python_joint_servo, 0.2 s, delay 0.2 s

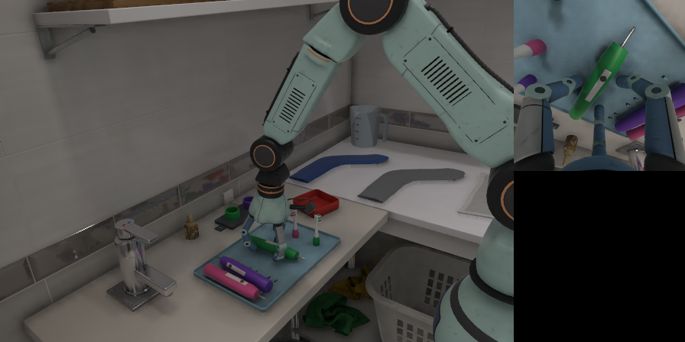R joints -10 30 114 -4 25 -82, 453 80 26, 9 1 -100, -9 100 0, 58, tips 0 -37 147, 32 18 146, -32 18 146. Torso joints 292. Base. Camera -75 696 573, 61 -69 -39, -76 -65 -6
arm.servo_j([-0.172, 0.523, 1.984, -0.068, 0.432, -1.431])
arm.gripper.move(0.058)
arm.move_thumb(0.000, -0.037, 0.147)
arm.move_index(0.032, 0.018, 0.146)
arm.move_middle(-0.032, 0.018, 0.146)
torso.move(0.292)
base.move(0.000, 0.000, 0.000)

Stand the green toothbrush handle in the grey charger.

arm.servo_j([-0.172, 0.525, 1.984, -0.069, 0.430, -1.431])
arm.gripper.move(0.039)
arm.move_thumb(0.000, -0.025, 0.146)
arm.move_index(0.022, 0.012, 0.146)
arm.move_middle(-0.022, 0.012, 0.146)
